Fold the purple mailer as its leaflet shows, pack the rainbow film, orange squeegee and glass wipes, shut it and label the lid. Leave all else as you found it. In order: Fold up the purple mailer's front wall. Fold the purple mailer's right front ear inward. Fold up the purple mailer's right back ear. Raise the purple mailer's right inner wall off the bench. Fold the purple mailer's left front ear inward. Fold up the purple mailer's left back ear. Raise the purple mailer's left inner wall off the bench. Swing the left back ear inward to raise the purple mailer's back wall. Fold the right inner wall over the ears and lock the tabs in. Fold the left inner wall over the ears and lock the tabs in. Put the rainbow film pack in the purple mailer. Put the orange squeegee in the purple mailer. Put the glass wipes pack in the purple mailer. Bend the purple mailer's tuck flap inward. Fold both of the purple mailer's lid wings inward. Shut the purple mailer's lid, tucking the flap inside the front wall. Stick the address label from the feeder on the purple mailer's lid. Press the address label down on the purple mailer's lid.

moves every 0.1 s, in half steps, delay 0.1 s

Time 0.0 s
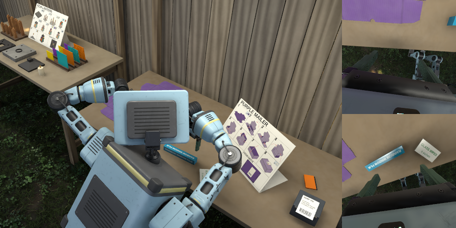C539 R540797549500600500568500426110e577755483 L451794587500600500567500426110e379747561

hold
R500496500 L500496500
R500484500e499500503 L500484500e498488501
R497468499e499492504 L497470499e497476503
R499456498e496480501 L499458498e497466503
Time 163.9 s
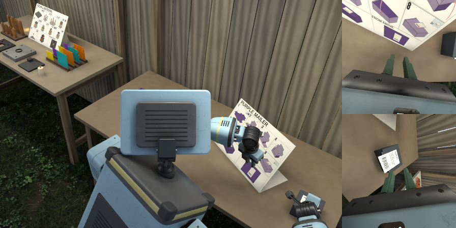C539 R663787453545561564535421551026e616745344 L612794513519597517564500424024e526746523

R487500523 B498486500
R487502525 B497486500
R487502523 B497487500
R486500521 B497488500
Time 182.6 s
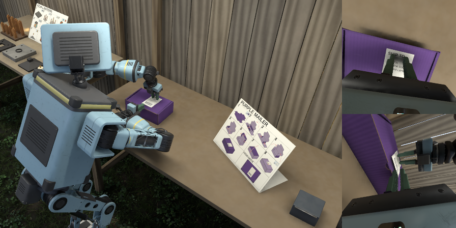C539 R475809639555514582508401511009e506794549 L492812667515597521583500445024e407757661

R495552491
R508560510e490518495
R514542523e495504504
R515520527
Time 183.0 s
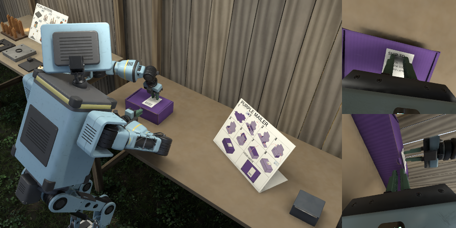C539 R473817637555514582508401511009e504798547 L492812667515597521583500445024e407757661

R513508521
R510502511
R504500505
hold
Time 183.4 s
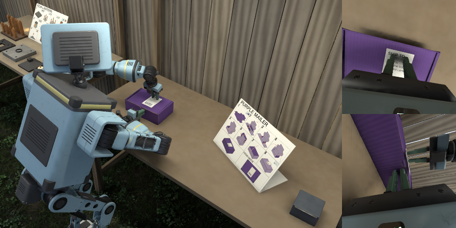C539 R475819641555514582508401511009e503798548 L492812667515597521583500445024e407757661

hold
L495506491
L482508472
L471510457
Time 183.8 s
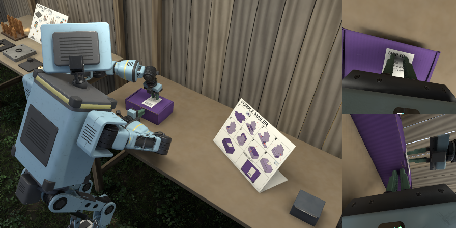C539 R475819641555514582508401511009e503798548 L491812666515596522583500445024e407757661

L467510450
L467510450
L467508452
L471508457
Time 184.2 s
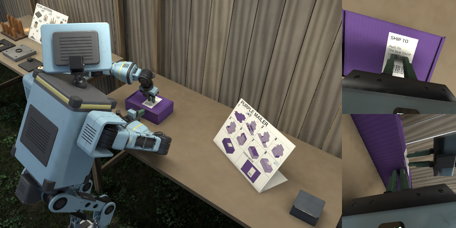C539 R475819641555514582508401511009e503798548 L485813657515596523583500444024e403757665

L478508465
L487508479
hold
L497506497
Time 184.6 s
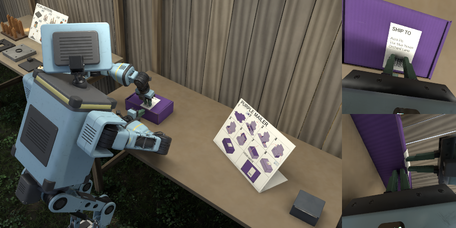C539 R476819641555514582508401511009e503798548 L481813650515596522583500444024e401758666

hold
hold
L499492498
R501498497 L497476499
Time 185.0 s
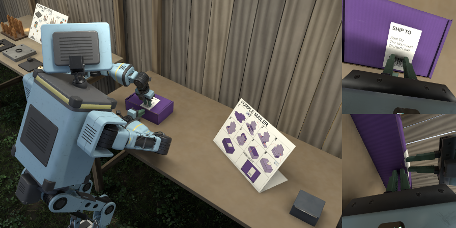C539 R476819641555514582508401511009e504798548 L481813650515596522583500444024e401758666

R496486482497500503500 L493452504
R494472462493500504506 L480438509500500500540
R510454454484500509500 L460436513500500500540e466462524
R531440454476500516530e548450467 L444444521500500500540
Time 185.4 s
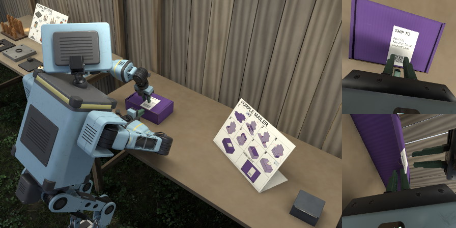C539 R475816637555517582509401514012e505797546 L478804650515597522583500444027e399754668

R544434454472500518500e553436461 L434448524500500500538
R544436456472500518540e548434461 L430448525
R535448465478500516500 L430450525
R525462475485500511500 L434452524
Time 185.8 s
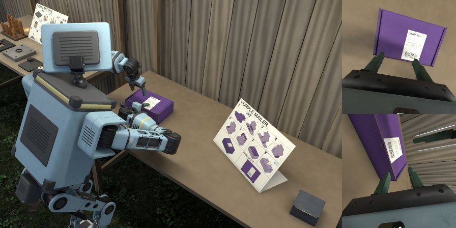C539 R483803627551539577522408532056e516784538 L464792655515596522583500444080e386747675

R513482487491500505500 L447464518
R505494496 L466474511
L483488506
hold
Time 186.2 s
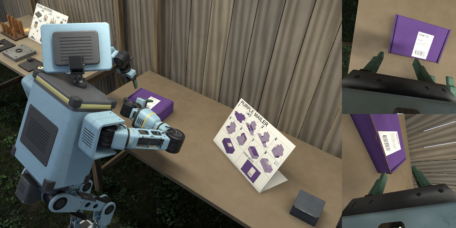C539 R486797623549547573526412539068e519779535 L453784659515596522583500444080e375744678

hold
hold
L537522504499500503460
L575542509499498503460
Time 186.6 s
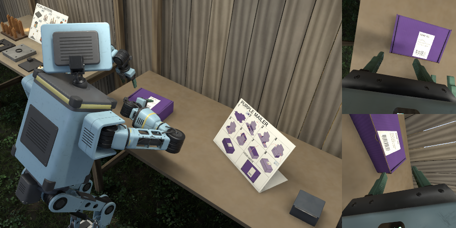C539 R487797623549547573526412539068e519779535 L453784660515596522583500444079e375744678

L591552508500500500460
L591552508502500499467
L589552508e572518463
L587550507e570518458
